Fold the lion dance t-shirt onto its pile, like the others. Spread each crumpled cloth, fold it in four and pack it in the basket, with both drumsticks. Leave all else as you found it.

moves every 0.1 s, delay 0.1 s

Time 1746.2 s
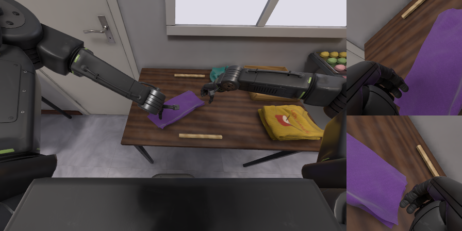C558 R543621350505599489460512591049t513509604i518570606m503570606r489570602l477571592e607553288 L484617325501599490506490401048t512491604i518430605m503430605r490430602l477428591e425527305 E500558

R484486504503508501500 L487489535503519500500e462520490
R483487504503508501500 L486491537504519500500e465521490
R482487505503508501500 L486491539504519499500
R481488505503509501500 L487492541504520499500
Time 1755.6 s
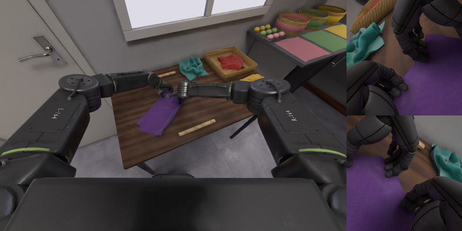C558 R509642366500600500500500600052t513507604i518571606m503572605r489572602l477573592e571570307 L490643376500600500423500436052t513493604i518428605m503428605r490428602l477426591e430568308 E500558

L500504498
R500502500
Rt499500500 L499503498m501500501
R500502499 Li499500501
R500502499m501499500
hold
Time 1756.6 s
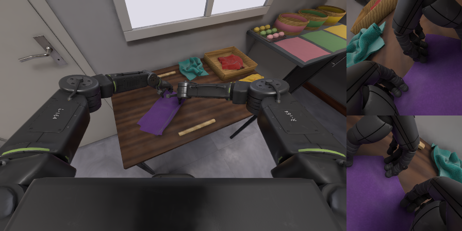C558 R509643366500600501501499600050t513508604i518570605m504570605r489570602l477571592e570570307 L490643376501600501423501436050t512492604i518429606m504430605r490430602l477429592e430568309 E500558

R500503499500500500500t500512500i500488500m500488500r500488500l500489500 Lt500488500i500511500m500512500r500512500l500511500
Rt500511500i499489500m500490500r500495500l500495500 L499503498t501489500i500512499r500505500l500505500
Rt501507499i499494499m500499500r500496500l500497500 Lt501491500i500507499m500505500r500505500l500504500
R501503499t502519495i499486497m500496499r500495500l500496500 L499504499t501496500i499507499m500504500
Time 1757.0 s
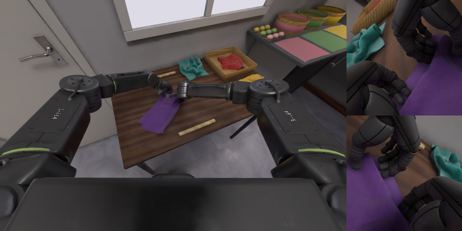C558 R509642367499600501500499600026t512521605i518561606m504556605r489558602l477559592e570570307 L490642377501600501423501436028t512482605i518440606m504442605r490442602l477441592e430569309 E500558

Rt503528489i499481494m500492497r500494500l500494500 Lt500495500
R501503499500500500500 Lt501491498i500504499m500502499r500505500l500505500
Rt501512495i499491497m500494499r500496500l500495500 L500503499t502479494i500509498m500505498l500505500
R501502499t500505498i500493499m500497500r500496500 Lt503475491i500512497m500506498r500504500l500505500
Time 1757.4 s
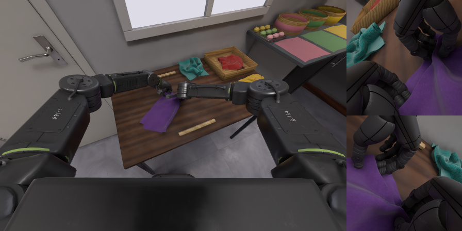C558 R509643366499600501500499600000t514538600i517550603m504551603r489552602l477553592e570571307 L490643376500600500423500436018t512477604i518446605m504446605r490447602l477445592e430568309 E500558

Rt500501500i500496499m500498500l500497500 Lt502484494i500508498m500504499
R501503499t500498501i500497500m500499500r501497500l500497500 L499502498t500495499i500505499r500503500l500502500
Rt499496502i500498500m500499501r501497500 L499503498t499502502i500503500m500502500l500502500
Rt499495502i500500501m500500501 Lt499504502i500501500
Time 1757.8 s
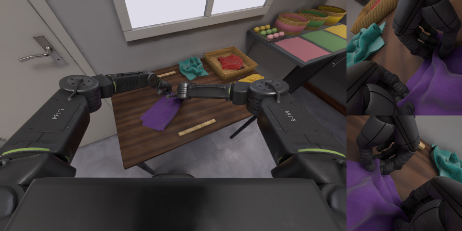C558 R509643366499600502500498600001t514536601i517549604m504550604r489548603l476549592e571571307 L490643376501600501423501436001t515463600i518450604m504448604r490451602l477449592e430569309 E500558

Rt499495502l501499500 L500504498t498505502m500502500r500502500l500502500
Rt499496502r500498499l501499500 Lt498505502r500502500l500502500
Lt499505502i500500501
Rt499497501l500499500 Li500499501
Lm500500501
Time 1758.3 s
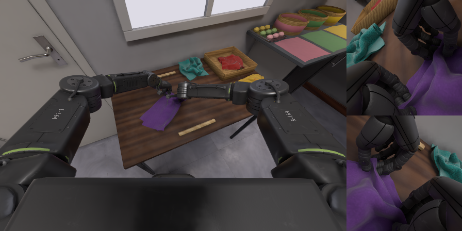C558 R509643367499600502500498600005t513532603i517549604m504550604r490546602l477548592e570571307 L490643377501600501423501436005t514468603i518451605m504449604r490454602l477452592e430569309 E500558

Rl500499500 Lt499503501m500501501r500501500l500501500
Rt499496501i500501501m500500501
Lt499503501
Lr500501500l500501500
Rr500499500
hold
hold
Rl500499500
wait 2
R501502499 L499503498
Rt500502500i500499500m500499500 L499502498t500499500i500502500m500501500
R501501499t501508497i500496498m500497499 Lt500493498i500505499m500503499
Rt502515495i500492497m500496498r500499500 Lt501487495i500508497m500505498
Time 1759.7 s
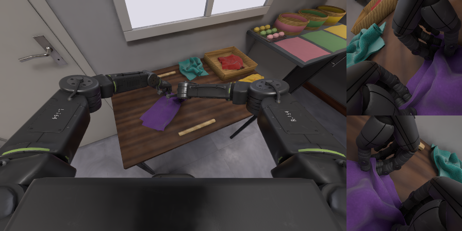C558 R509643367499600501500499600006t513530604i517548605m504549605r490545602l477546592e570571307 L490643377501600501423501436005t513469603i518451605m504450605r490455602l477454592e430569309 E500558

R500501498t501514494m500496498 Lt501486494i499508497m500505498r500501500l500501500
Rt501512496m500497499 Lt501487495
hold
R500501499i499492497r500499500l500499500
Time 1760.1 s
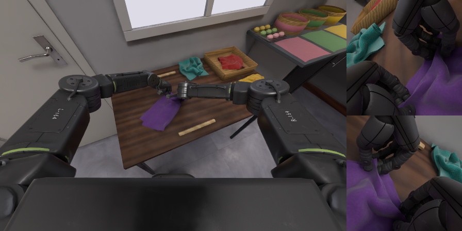C558 R509643366499600501500499600000t514534602i518547604m503547604r490544602l477546592e571571307 L490643376501600501423501436001t514466602i517452605m503451605r490456602l477454592e429568308 E500558

Rt501512495m500497499 Li500508497m500505498
Ri499491497m500496499
Rr500499500l500499500
hold
R501500499r500499500 L499501499
R501496499t501513495i499491497r500499500 L499497499
R501491499 L499492499
R500484499500500499500r500499500l500499500 L499485499r500501500
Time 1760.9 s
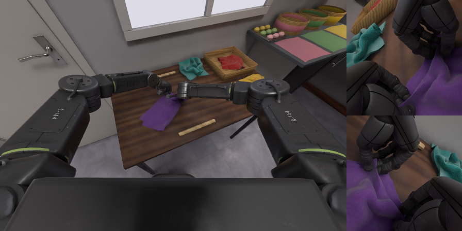C558 R509642366499600501500499600000t513535603i517547605m503546605r490543602l477544592e571570306 L490642376501600501423501436001t514465602i517452605m503451605r490456602l477454592e429568308 E500558

R500478499i500490497m500496499r500499500 L499478499501500499500
R500474498501500498500 L499474497
R499473497501500498500t501514494r500499500 L498472497502500499500
R498473496502500497500i499490496m501495498l500499500 L497472496503500498500
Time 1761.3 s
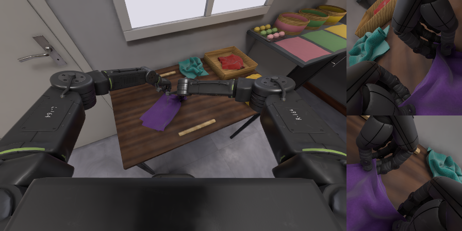C558 R509636366501600502500498600000t514534603i518547606m503546605r490542602l477543592e572568307 L490636376501600501423502436000t514465602i518452605m503452605r490457602l477454592e427565308 E500558

R496474495503500497500i499489496r500499500e499485503 L496474495504501498500
R495476494504500497500e498486503 L495476494504501497500
R495480495505500498500 L495480494504500497500
R497487495 L496486495503500498500
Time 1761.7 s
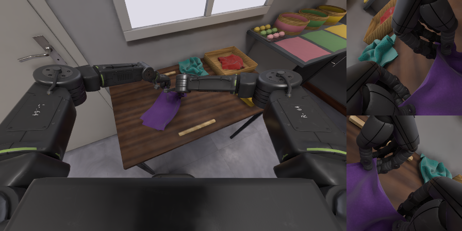C558 R508629365503600505500495600000t514534603i518547606m504546605r490541602l477542592e572563307 L489629375503600505423506437000t514465602i518452605m503452605r490457602l477454592e422560308 E500558

R499492497502500499500t501515494
R500497498
hold
hold
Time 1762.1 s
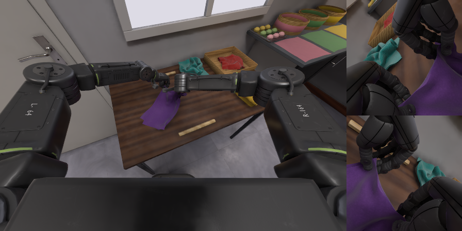C558 R507626364505600507500493600000t514534603i518547606m504546605r490540602l477542592e572562308 L488626374505600507423508437000t514465602i518452605m503452605r490457602l477454592e419558307 E500558

R499496496501500500500r500499500l500499500 L498496495501500500500e498495500
R496492492502500499500 L496492492e494489498
R494488488 L494488488502500499500e488487496
R491486485503500498500 L492485485503499498500
R490487482503500498500e494489503 L491486481503499498500
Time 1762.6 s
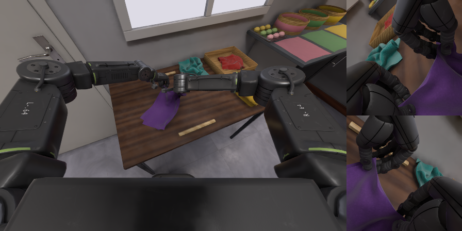C558 R507625363505600508500492600000t514534604i518547606m504546605r490540602l477541592e572561308 L487625373505600508423509437000t514465602i518452605m503452605r490457602l477454592e417555306 E500558

R488488479504500498500e491484504 L489488479504500498500
R487491476504500498500e487479505 L488490476504500498500
R485493474504500497500e481476506 L486493473504500498500
R484495472504500497500e479476506 L485495471504500497500
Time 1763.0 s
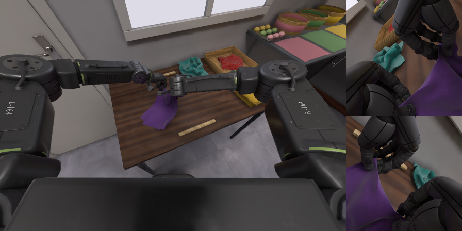C558 R503621357507599512500488599000t514534603i518547606m504546605r490540602l477541592e570557309 L484621368507599512424513437000t514465602i518452605m503452605r490457602l477454592e411551303 E500558

R483496470504500497500e475478505 L484496469504500497500
R483498469505500497500e472478504 L483499468505500497500
R482501468505500496500e465479504 L483502467505500496500
R482506468506500496500e455475502 L483506468506500496500
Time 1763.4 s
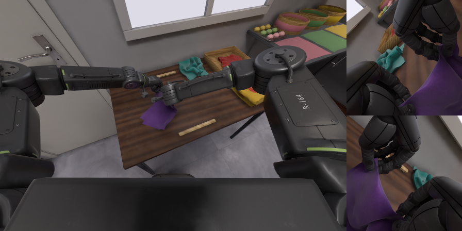C558 R498619349510598517500483599000t514534603i518547606m504546605r490540602l477541592e564549310 L479619360510598517424518437000t514465602i518452605m503452605r490457602l477454592e401551297 E500558

R482510468506500496500e449473500 L483510468506501496500
R484514470505500496500e446476497 L484515470505500497500
R486515473504500497500e450483495 L485516472504500498500
R488518476e458493495 L487519475
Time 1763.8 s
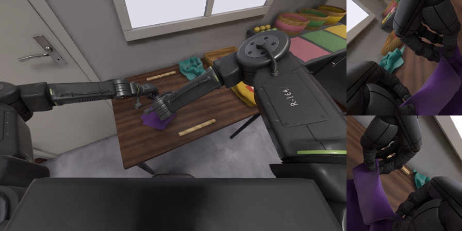C558 R493622340514596523499477597000t514534603i518547606m504546605r490540602l477541592e550542311 L474622351514596523425525439000t514465602i518452605m503452605r490457602l477454592e392559289 E500558

R489520478e464501495 L489520478
R490522480e468505495 L490522481
R492522483e474510496 L491522483
R493522486 L493522486499501500500
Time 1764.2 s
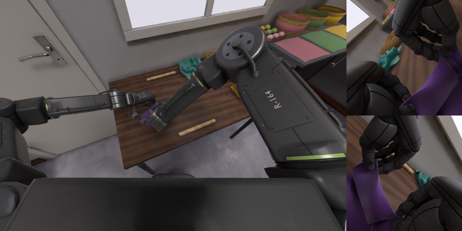C558 R489628334515596525498475597000t514534603i518547606m504546605r490540602l477541592e538541310 L470628344515596525426527439000t514465602i518452605m503452605r490457602l477454592e387565282 E500558

R495521488498500501500 L494521488498500501500
R496519491497500502500 L496519491497500502500
R498516493496500503500e504518502 L497516493496500503500
R499511495e505514502 L499511496
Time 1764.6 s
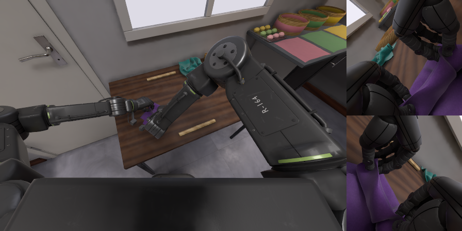C558 R487635330515596524498476597000t514534603i518547606m504546605r490540602l477541592e533545309 L468635340514596524425526439000t514465602i518452605m503452605r490457602l477454592e386568280 E500558

R500506497
R501502498499500501500
hold
R501500499
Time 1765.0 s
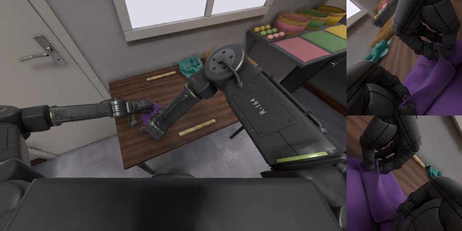C558 R486638329513597521499479598000t514534603i518547606m504546605r490540602l477541592e534549309 L467638340512597521425523438000t514465602i518452605m503452605r490457602l477454592e387568281 E500558

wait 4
R502499499 L502500499
hold
hold
hold
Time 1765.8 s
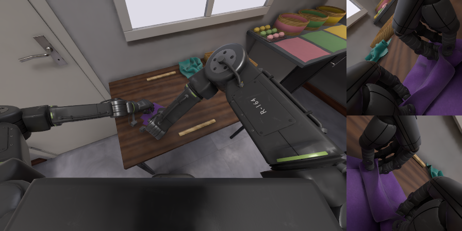C558 R486638329513597521499479598000t514534603i518547606m504546605r490540602l477541592e535549310 L467638340512597521425523438000t514465602i518452605m503452605r490457602l477454592e387568281 E500558

hold
R501499499497500501500t500512495i499492496m500497498r499503501l499503500 L501498500497500501500t500492497i500505498m501503499r500497500l499498501
R501498500494500503500t499497500i499505500m500508501r499513502l497511502e515503503 L501497500494500503500t499506501i500494501m500493501r500492501l498490502e503493507
R501498500492500505500t499480501i499519500m500516500r498526501l498523502 L501496501492500505500t499521502i500482501m500482501r500477501l498482502e509481517
R501498501491500506500t499473501i500522500m500520500r499526499l501527499e526507505 L502497501490500506500t499527502i500480500m500484500r500475500l500480500e511476520
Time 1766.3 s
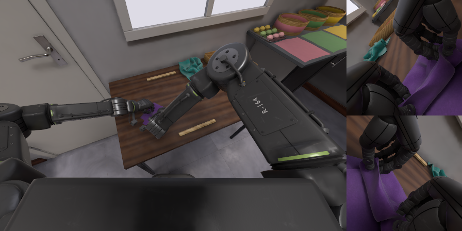C558 R487638329511598518499482598003t513534603i518549605m504550606r489547604l475548593e536548310 L467638340511598518424520438005t514467603i518449605m503448605r490451603l476448593e388567282 E500558

R502497502490500506500i500518500r501518498 L502497502490500506500i500484500m500486500l501486499
R502497502490500506500m500511500r502509499l502510498 L502497502490500506500m500492499l501492498
R503497503490500506500 L502497502490500506500m500495500l501494499
R503498503490500506500 L502497503490500506500
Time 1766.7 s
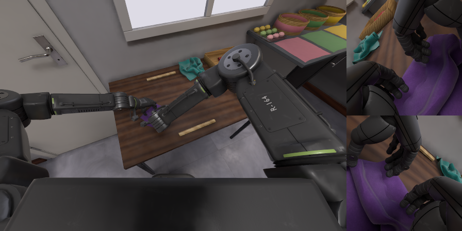C558 R486638329506599509500491600047t513509604i518570606m504567605r489570602l477571592e543550311 L467638340506599509424510436047t513491604i518430606m503431605r490430603l476431593e391561287 E500558

R503498503491500506500 L503497503490500506500
R503498503491500506500e522505501 L503497504491500506500
R503498503490500506500 L504498504491500506500e516489515
R504499504490500507500e525510500 L504498504491500506500e516493514
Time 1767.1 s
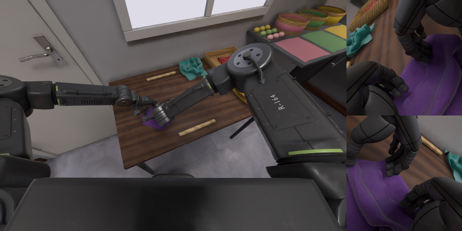C558 R487637330500600498500502600050t512508604i518571606m504571606r490571603l477572592e549550311 L468637341499600497423497436050t513492604i518430606m503429605r490429602l477427592e395555292 E500558

R504499504490500507500e525512499 L504499504490500506500e515495513
R504498505491500506500e522511499 L504498504490500506500
Re515509499 L504498502
R502499502496500503500
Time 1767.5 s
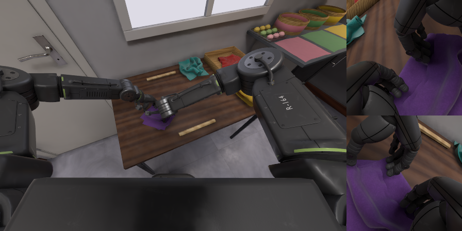C558 R487636331493599487500513599050t512508604i518571606m504571606r490571603l477572592e556552311 L468636342493599487424486437050t513492604i518430606m503429605r490429602l477427592e400552296 E500558

hold
hold
hold
hold
hold
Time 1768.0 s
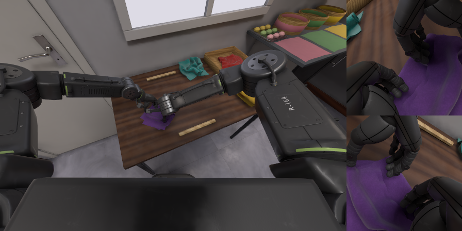C558 R488636331491598485500515599050t512508604i518571606m504571606r490571603l477572592e559553311 L469636342491598485424484437050t513492604i518430606m503429605r490429602l477427592e401552298 E500558

hold
R501499500 L500499500500503500500
R502498501e505507499 L500498502500506501500
R502497503e506508499 L499497504501509501500
R502497504499500501500e507509499 L499496505501512501500
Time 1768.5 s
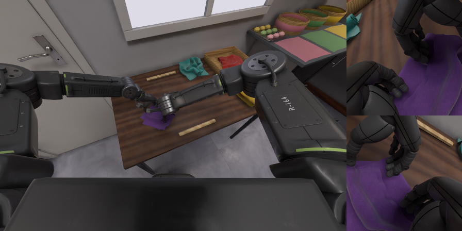C558 R488636332491598485500515599050t512508604i518571606m504571606r490571603l477572592e559554311 L469636343490598485422483440050t513492604i518430606m503429605r490429602l477427592e402552298 E500558

R502497505e506507499 L499497506501513501500
R501497505499500501500 L498497506501514501500
R501497505499500501500 L498497507502515501500
R501498505499500501500 L499497507502515501500
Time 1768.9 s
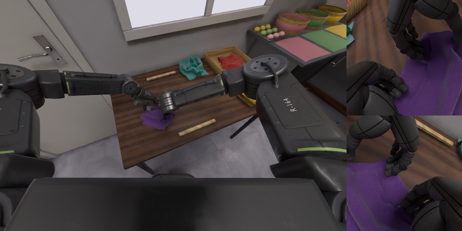C558 R488635333490598484499516599050t512508604i518571606m504571606r490571603l477572592e561556311 L468635345488598488415483451050t513492604i518430606m503429605r490429602l477427592e402553298 E500558

R501498505498500501500 L499497507502514501500
R500498505 L499497506502514501500
R499499505498500501500 L499497505501513501500
R499499505 L499497505501512501500
